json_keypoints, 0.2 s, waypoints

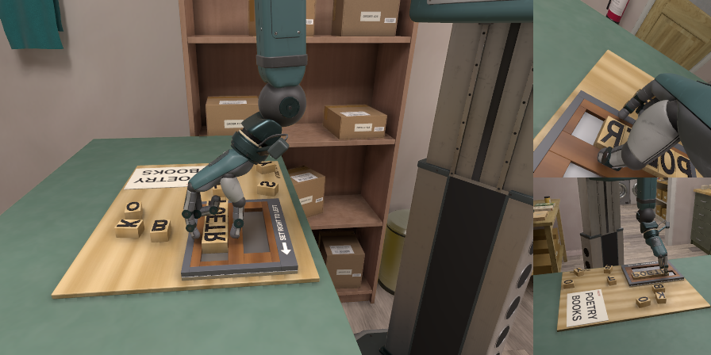R 523 -133 49, 11 17 -98, 82 -57 -1, 33, tips 15 13 124, 15 77 126, 7 44 67. Base. Camera 734 325 359, -52 -76 -39, -82 57 0
{"arm": {"points": [509.5, -154.2, 166.6, 501.2, -118.3, 49.4, 544.4, -148.2, 49.0], "thumb": [14.6, 12.8, 124.3], "index": [14.9, 77.1, 125.7], "middle": [6.6, 43.6, 67.3]}, "base": [0.0, 0.0, 0.000]}

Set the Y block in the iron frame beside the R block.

{"arm": {"points": [499.8, -162.8, 180.3, 492.6, -125.6, 63.4, 535.5, -156.9, 62.8], "thumb": [14.6, 13.6, 124.3], "index": [14.9, 79.7, 125.6], "middle": [6.6, 43.6, 73.3]}, "base": [0.1, 0.0, 0.000]}
